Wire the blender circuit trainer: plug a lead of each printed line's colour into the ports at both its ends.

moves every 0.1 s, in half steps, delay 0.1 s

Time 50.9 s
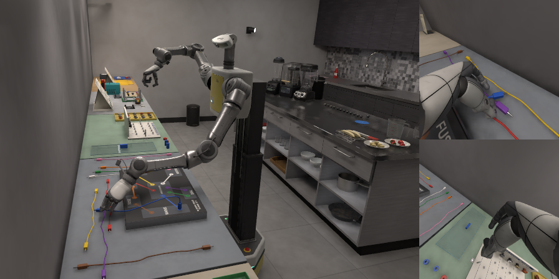C518 R409587782503600493408500460014t516529622i518572624m507547580r489543572e483531865 L397683551448585508516500599014t516471622i518428623m507453580r489457571e507637613

L508504491499500496500t500498500i500501500r500500501
L505504495501500496500t500496499i500503499r500500499
L505510497t500501500i500500501r500500501
L502516498
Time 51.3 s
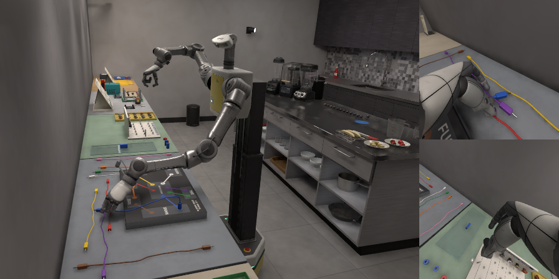C518 R409587782503600493408500460014t516529622i518572624m507547580r489543572e483531865 L399684549451587508516500599009t517467622i518431623m507453580r489457571e506636612

L502514498
L501506494
L499500486
L497498481
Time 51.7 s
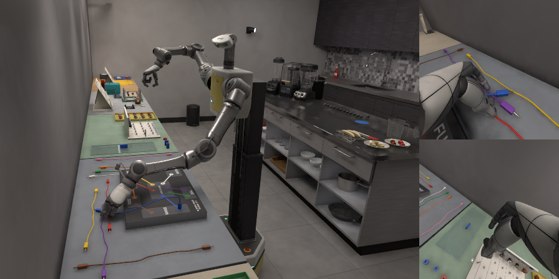C518 R409587782503600493408500460014t516529622i518572624m507547580r489543572e483531865 L398687548451587508516500599010t517468622i518430624m507453580r489457572e505635613

L498498477
L496498479
L499494484
L501490492
